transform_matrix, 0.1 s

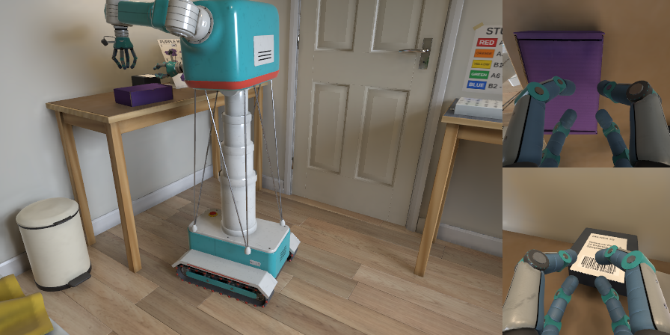R 637 -290 908, 98 13 -16, -2 -73 -69, 32, tips 0 -22 123, 22 0 123, 0 23 123, -22 0 123. L 562 18 968, 1 0 -100, 87 49 0, 36, tips 0 25 123, 25 0 123, 0 -25 123, -25 0 123. Base. Camera -653 1260 1133, 39 -84 -38, -91 -42 0
right matrix: 0.211 -0.017 0.977 0.637 -0.672 -0.728 0.133 -0.290 0.710 -0.685 -0.165 0.908; gripper: 0.032; thumb: 0.000 -0.022 0.123; index: 0.022 0.000 0.123; middle: 0.000 0.023 0.123; ring: -0.022 0.000 0.123
left matrix: -0.488 0.873 0.005 0.562 0.873 0.488 0.001 0.018 -0.002 0.005 -1.000 0.968; gripper: 0.036; thumb: 0.000 0.025 0.123; index: 0.025 0.000 0.123; middle: 0.000 -0.025 0.123; ring: -0.025 0.000 0.123
base: 0.000 0.000 0.000

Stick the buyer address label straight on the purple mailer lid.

right matrix: 0.179 0.015 0.984 0.636 -0.678 -0.722 0.134 -0.292 0.713 -0.691 -0.119 0.895; thumb: 0.000 -0.023 0.123
left matrix: -0.488 0.873 0.005 0.562 0.873 0.488 0.001 0.018 -0.001 0.005 -1.000 0.968; gripper: 0.037; thumb: 0.000 0.024 0.123; index: 0.024 0.000 0.123; middle: 0.000 -0.024 0.123
